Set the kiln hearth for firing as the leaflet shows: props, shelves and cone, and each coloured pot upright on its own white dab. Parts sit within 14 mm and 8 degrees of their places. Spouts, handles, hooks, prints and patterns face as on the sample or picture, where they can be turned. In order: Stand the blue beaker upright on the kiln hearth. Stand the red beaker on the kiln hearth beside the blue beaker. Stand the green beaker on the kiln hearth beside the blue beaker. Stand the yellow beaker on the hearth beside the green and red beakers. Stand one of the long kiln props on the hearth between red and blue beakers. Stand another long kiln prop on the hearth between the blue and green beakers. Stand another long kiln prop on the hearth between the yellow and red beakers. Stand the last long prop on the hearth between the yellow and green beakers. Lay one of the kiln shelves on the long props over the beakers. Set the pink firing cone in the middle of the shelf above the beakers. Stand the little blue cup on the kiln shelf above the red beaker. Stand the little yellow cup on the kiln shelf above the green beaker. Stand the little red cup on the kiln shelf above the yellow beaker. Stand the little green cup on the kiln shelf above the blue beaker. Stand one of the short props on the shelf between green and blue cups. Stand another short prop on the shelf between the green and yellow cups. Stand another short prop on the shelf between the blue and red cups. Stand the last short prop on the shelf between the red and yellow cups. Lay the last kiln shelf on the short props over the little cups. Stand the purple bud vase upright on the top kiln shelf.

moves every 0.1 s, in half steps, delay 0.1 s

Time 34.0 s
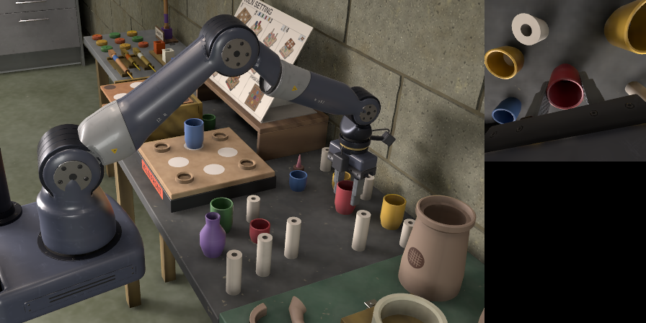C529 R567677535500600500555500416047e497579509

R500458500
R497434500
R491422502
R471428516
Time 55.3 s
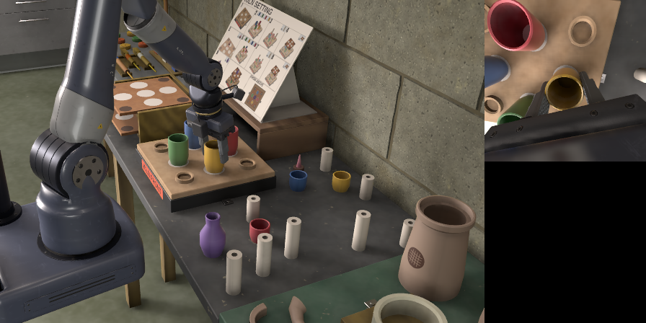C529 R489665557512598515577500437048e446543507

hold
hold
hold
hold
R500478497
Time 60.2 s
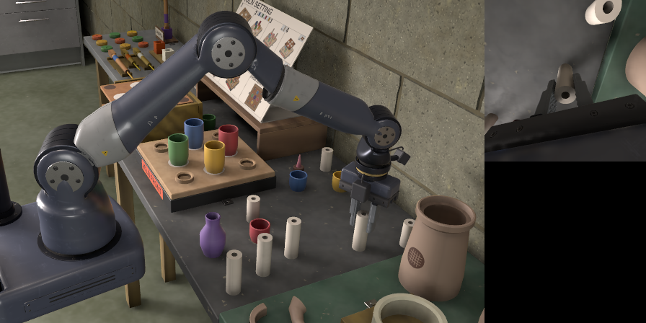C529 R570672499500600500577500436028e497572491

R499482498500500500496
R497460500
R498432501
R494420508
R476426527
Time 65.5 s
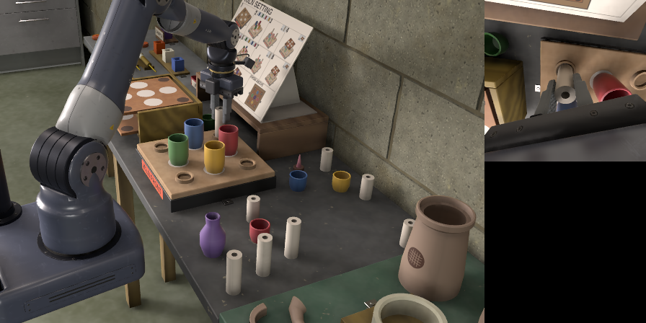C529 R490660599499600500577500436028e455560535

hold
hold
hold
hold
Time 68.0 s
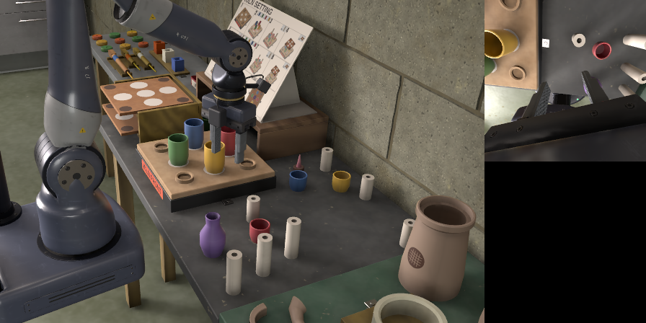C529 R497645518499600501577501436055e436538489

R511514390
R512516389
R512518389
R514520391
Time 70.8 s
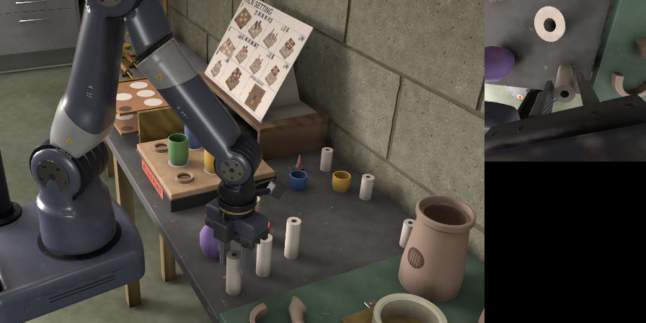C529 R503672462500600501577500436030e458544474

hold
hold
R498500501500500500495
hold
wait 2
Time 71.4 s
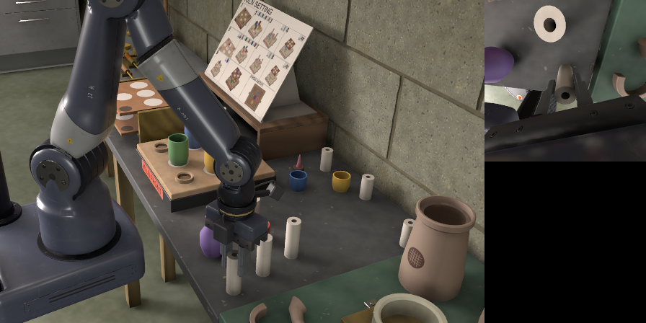C529 R503672463500600501577500436028e458544474

R500480500
R500458500
R498430501
R495414509
R487414531
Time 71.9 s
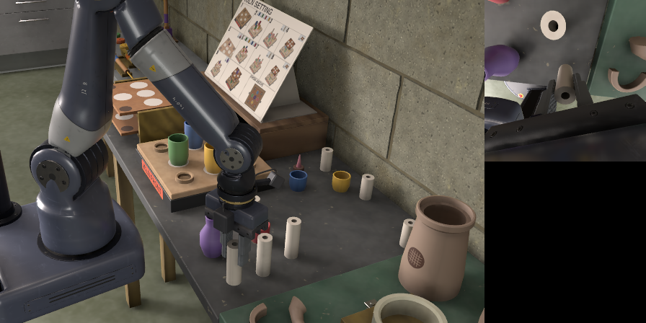C529 R503661463500600501577500436028e446540478

R476426556
R467438573
R463446584
R463456590
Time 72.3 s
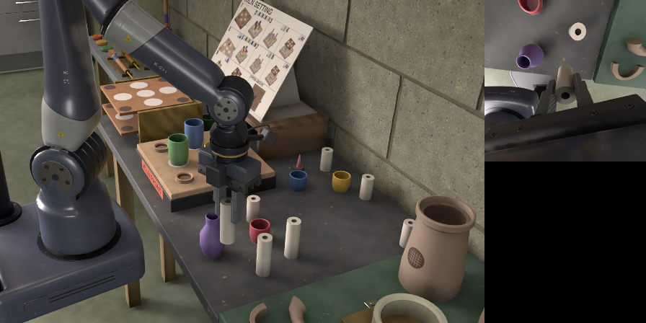C529 R498647473500600500577500436028e432538483

R463464590
R461466594501500502500
R459468595
R459472595
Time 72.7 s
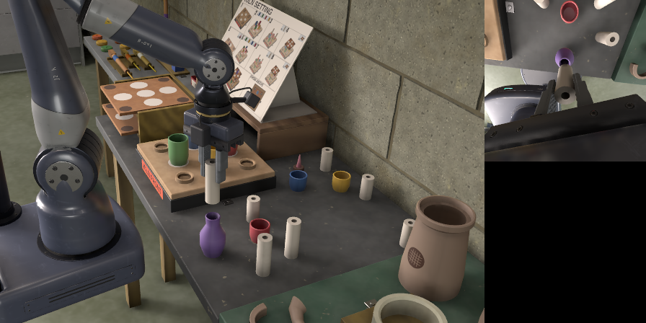C529 R490639493500600500577500436028e418538483

R459474595
R462478596
R462480599
R460482600
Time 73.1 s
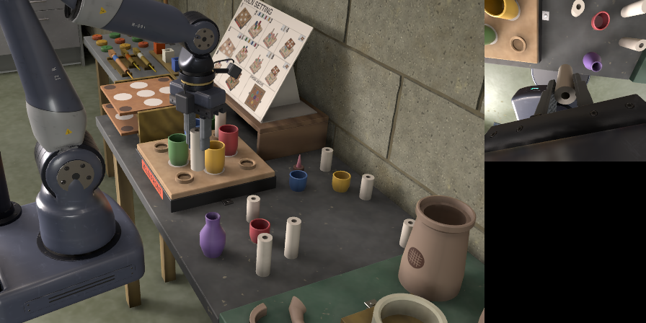C529 R481633514500600500577500437028e414538478

R459484598
R459488598
R460490600
R460494600
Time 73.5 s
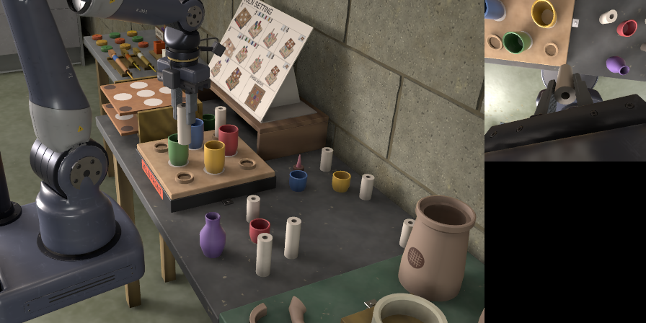C529 R472629535500600500577500437028e420538478

R460498600500500500500
R459504601
R459510598
R459520598
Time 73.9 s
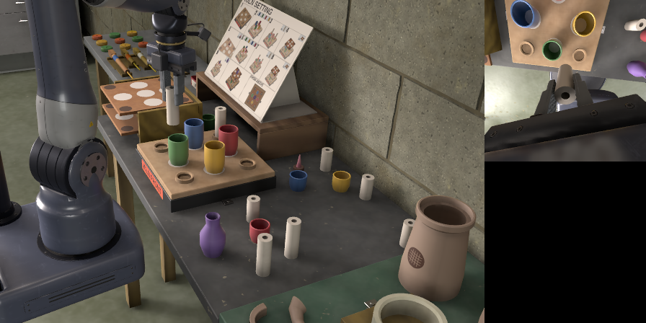C529 R462629559501600499577499437028e429538491

R462532593
R469554579
R475574562
R485582538
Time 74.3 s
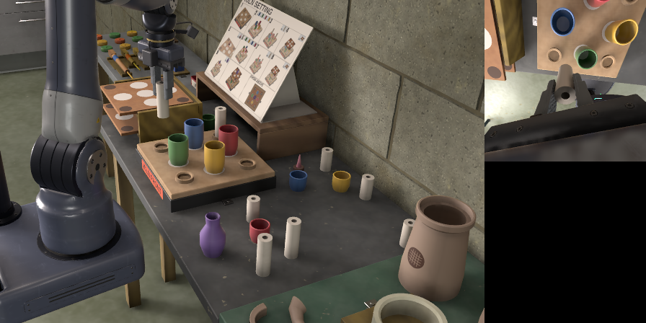C529 R455635575500600499577499437028e432540504

R494578518
R499560506
R502536499
R500516497
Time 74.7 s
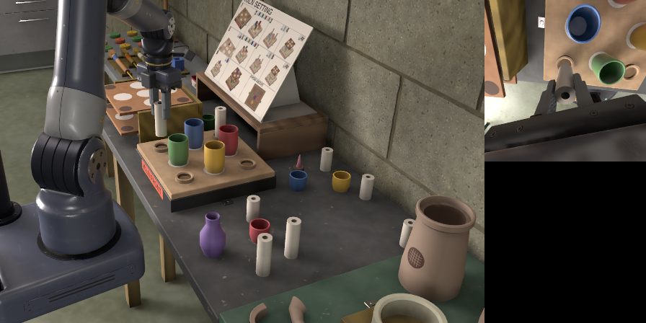C529 R453651581500600499577499437028e434543515

hold
hold
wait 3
R502498496
hold
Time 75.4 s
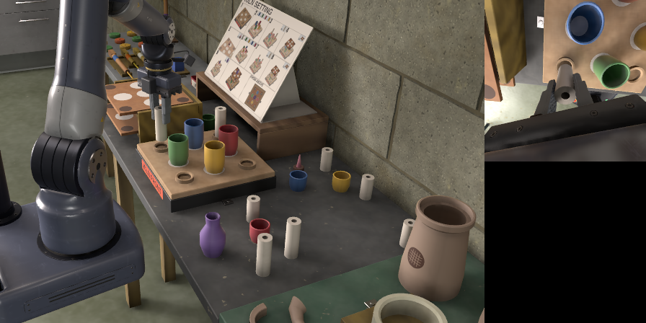C529 R453653581500600500577500437028e435544516

hold
hold
R500510497
R499524498
R500528500
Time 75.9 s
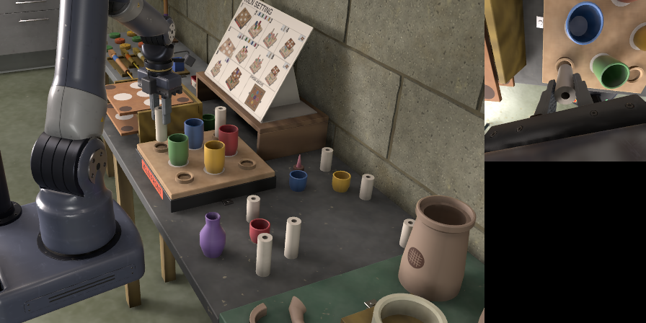C529 R453655580500600500577500437028e435544518

R500526497
R500520497
R502512499
R502504499
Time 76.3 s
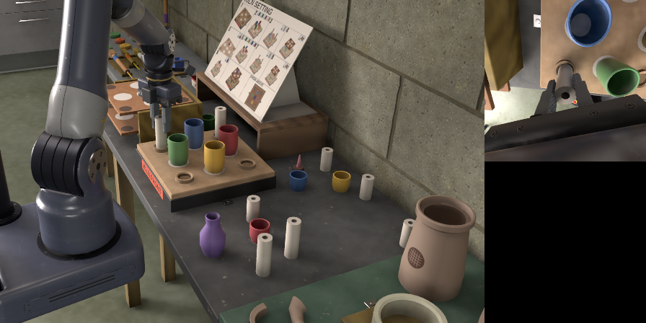C529 R453660581500600500577500437028e436545520

hold
hold
R500500497500500500518
hold
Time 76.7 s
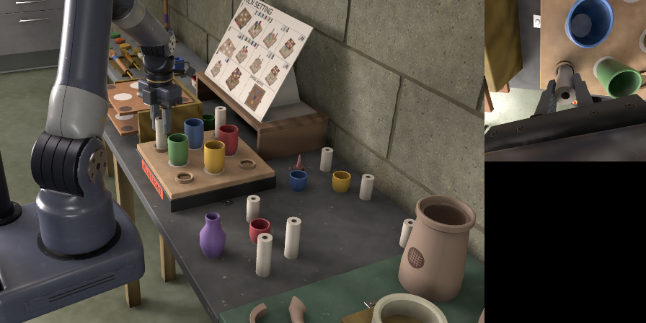C529 R453660581500600500577500437033e436546520

hold
hold
hold
hold
R500478497
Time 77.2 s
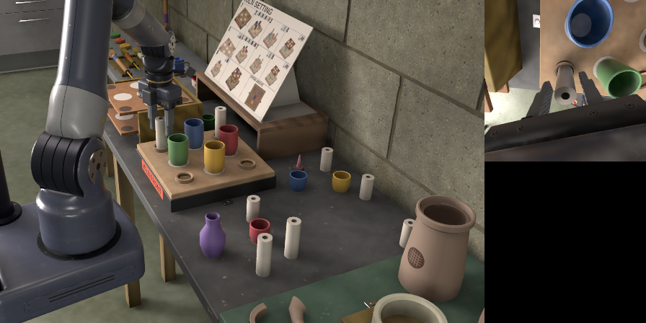C529 R453660581500600500577500437046e436546520

R500456497
R502432499
R503420495
R518432478
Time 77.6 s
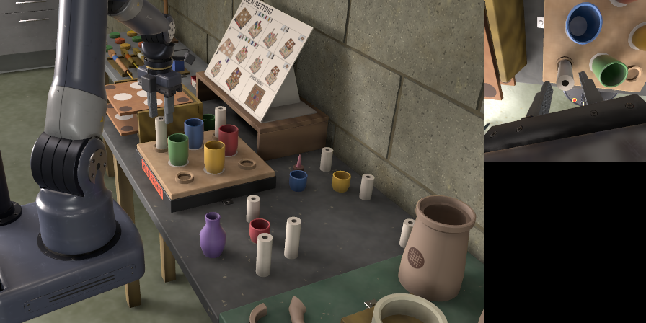C529 R454647580500600500577500437046e434542513

R537454457500500500509
R555474437
R566486423
R571494419
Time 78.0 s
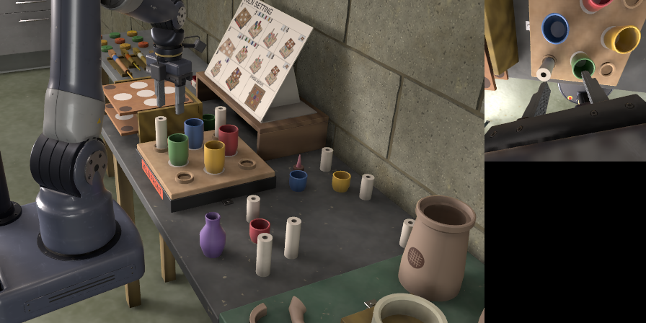C529 R464641568500600500577500437055e434540502

R572500418
R572504418
R572506418
R571508419
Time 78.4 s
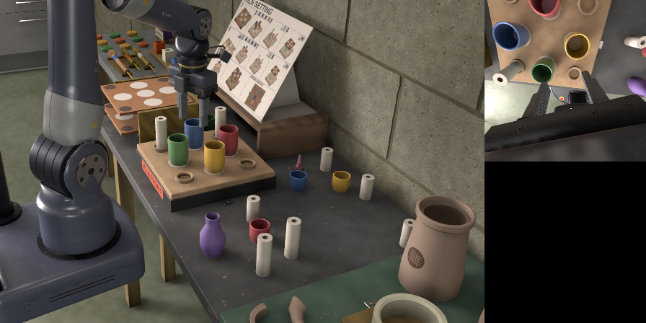C529 R478641553500600500577500437055e434539496

R572510420
R573512419
R572514418
R571514419
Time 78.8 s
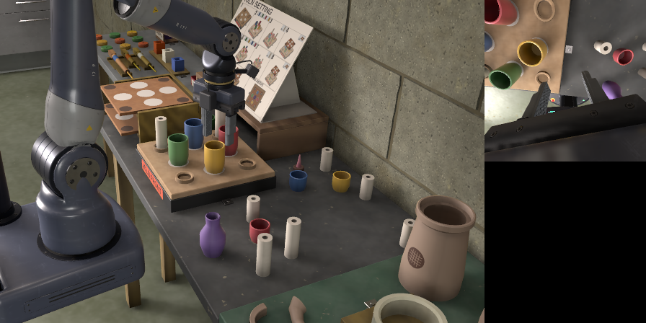C529 R495644533500600500577500437055e438539492

R572516420
R573518419500500500500
R571518419
R571518419
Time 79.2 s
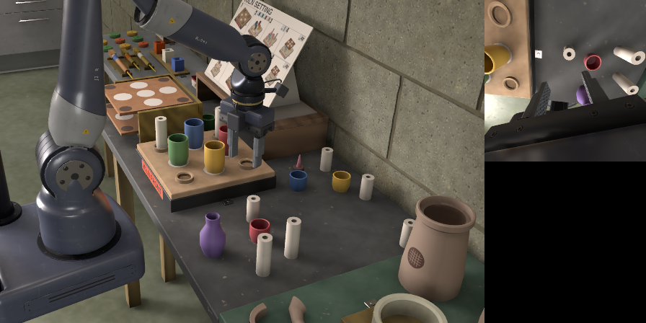C529 R508647518499600501577501436055e444540492

R572520418
R572524420
R569528423
R562532431
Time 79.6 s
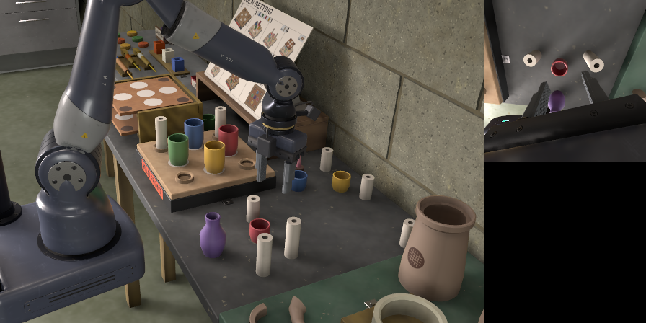C529 R523651501499600501577501436055e455543489

R551534445
R530530467
R511526485
R503514495
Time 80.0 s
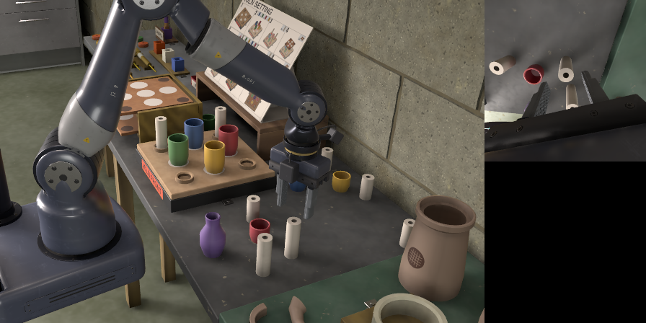C529 R532658491499600501577501437055e466547486

hold
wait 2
R498500501
hold
R497500503
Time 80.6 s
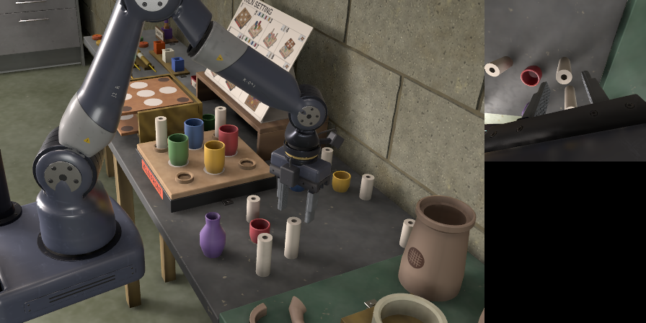C529 R533659490500600500577500437055e467548486

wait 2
R500500500
hold
R500502500
R500514500
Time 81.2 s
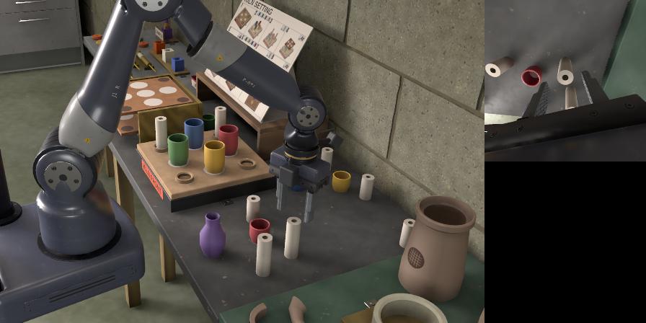C529 R532659491500600500577500437055e467548486

R502530499
R502546499
R499554498500500500469
R497544500
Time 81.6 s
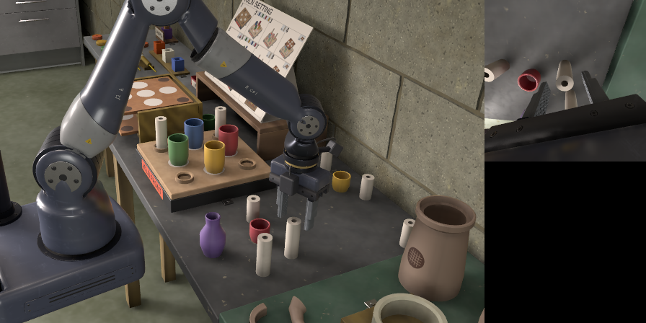C529 R533667491500600500577500437054e473551486

R497528500
R500512500
hold
hold
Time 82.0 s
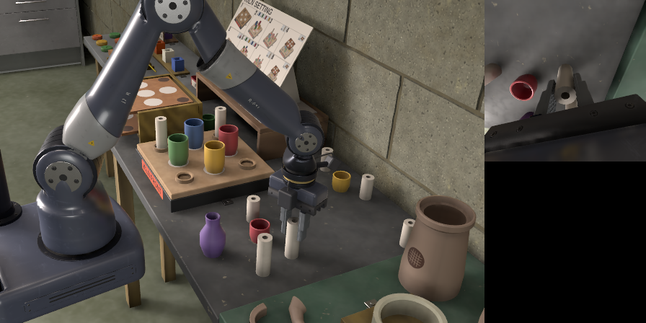C529 R533672491500600500577500437028e475552487

hold
R499500498500500500495
hold
hold
R499500498
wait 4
R499480498
R499456498
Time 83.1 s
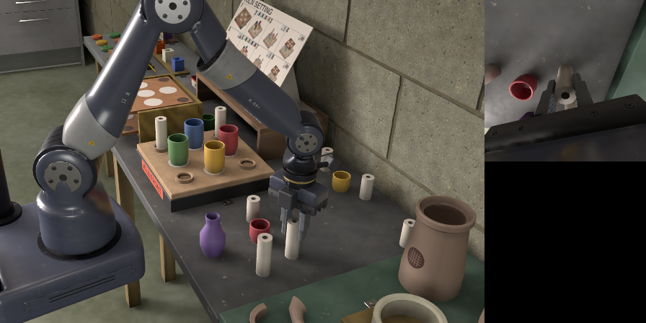C529 R533672491499600500577501437028e475552486

R498432501
R496422508
R488428536
R478444565
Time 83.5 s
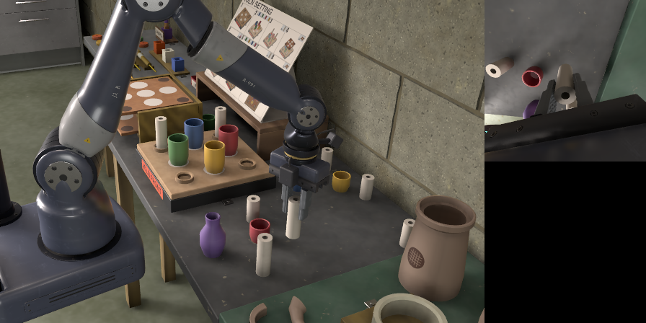C529 R532658492500600500577500436028e468548486

R472458585
R467470592
R466478598
R466484598
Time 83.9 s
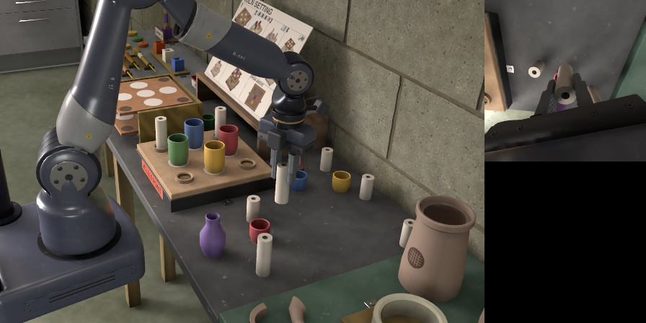C529 R526649511500600500577500437028e459544492

R467486599
R466488600
R465494599
R466498600
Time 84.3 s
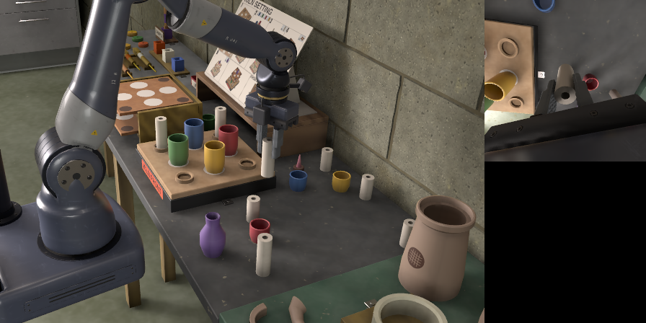C529 R519647533500600500577500437028e456544498

R466500600
R466504598
R470514587
R476522569
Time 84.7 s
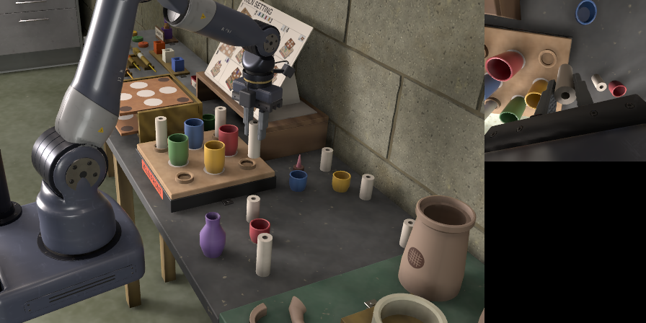C529 R511648554500600500577500437028e456546507

R486524540
R494522515
R498514501
hold
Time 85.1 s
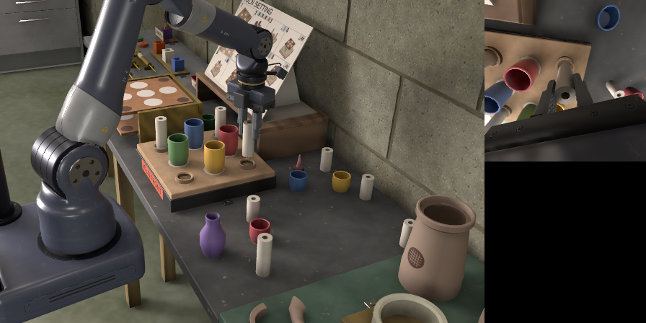C529 R509653562499600500577501437028e458549514

hold
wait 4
R500496497
hold
hold
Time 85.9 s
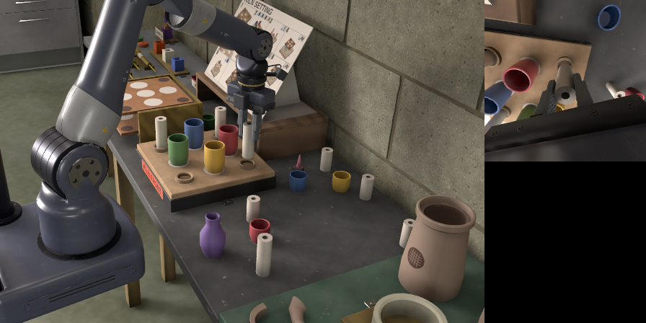C529 R509653562499600500577501437028e458549513

hold
R500512500
R500524500
R500528500
R500526500
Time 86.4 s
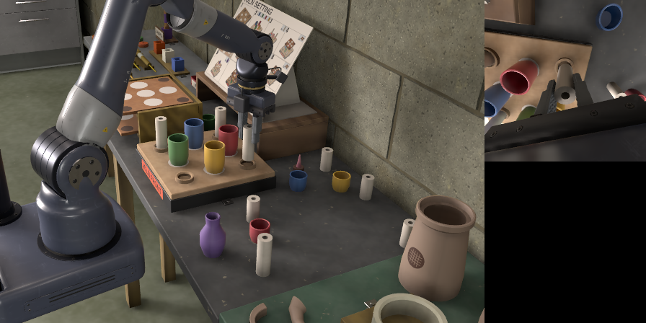C529 R509656562499600500577501437028e459550514

R499520498
R499512498
R500506497
hold
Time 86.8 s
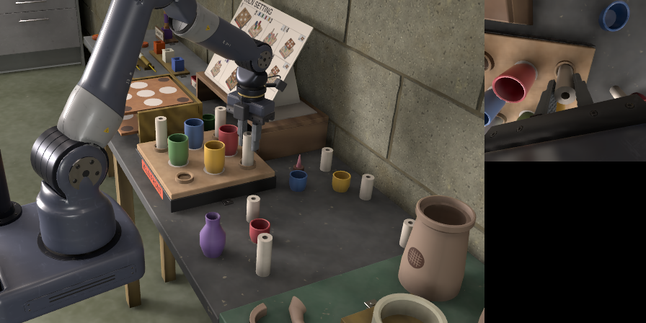C529 R509660562499600500577501437028e460551516

hold
R499498498
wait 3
R502498499500500500518
hold
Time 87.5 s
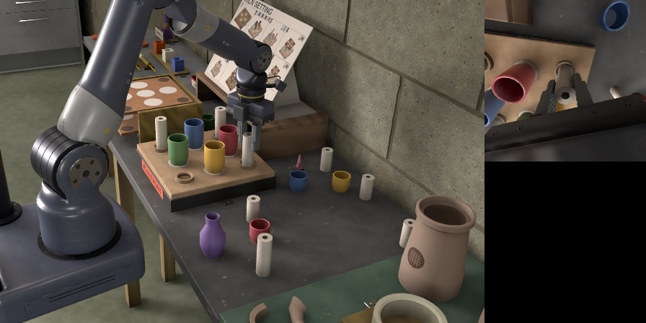C529 R509660562499600500577501437028e460551516

hold
R499500498
hold
hold
hold
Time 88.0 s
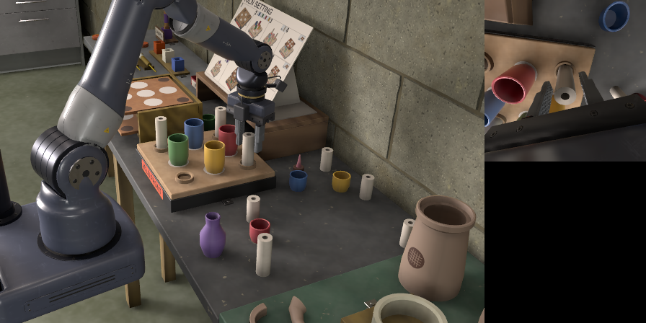C529 R509660562499600500577500437046e460551516

hold
R500478497
R500454497
R499430496
R499418493
R502432467
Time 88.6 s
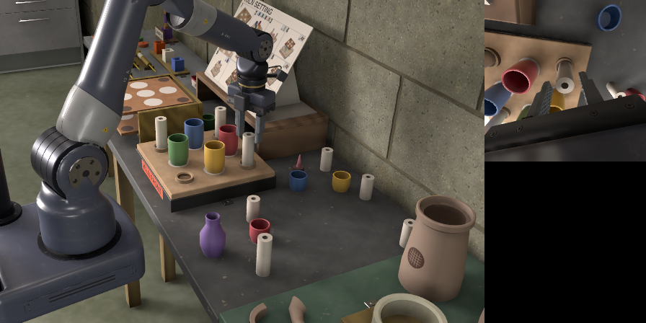C529 R509649562500600500577500437046e456547511

R505454439500500500509
R509474413
R509490397
R511502390
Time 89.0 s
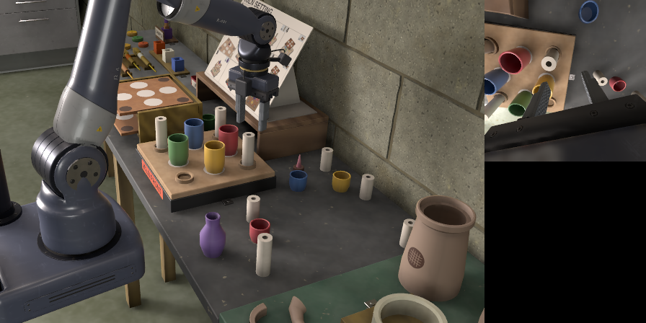C529 R510641551500600500577501437055e452544504

R511508390
R511510393
R511514390
R511518390
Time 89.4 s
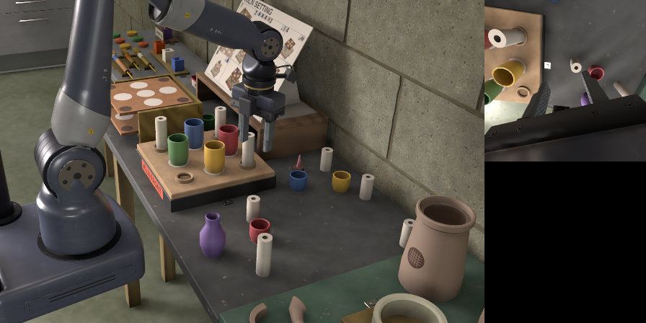C529 R512642527499600501577501437055e448541495

R509520391
R511520390
R512524395
R512528395
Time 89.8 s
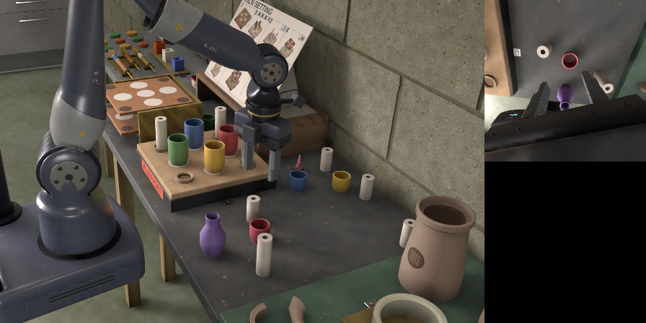C529 R515646503500600501577501437055e447540488

R510532396
R509536410
R509538428
R506534457
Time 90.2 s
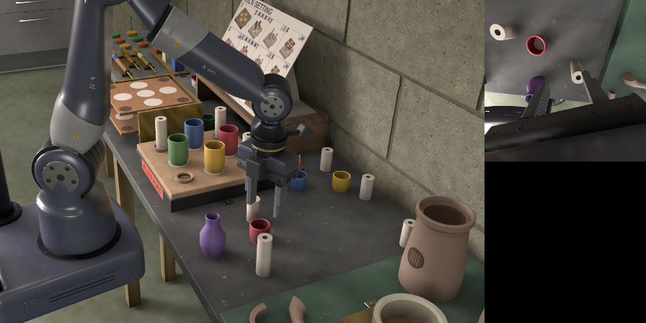C529 R517654480499600501577501437055e454542482

R502528483
R501516494
hold
hold
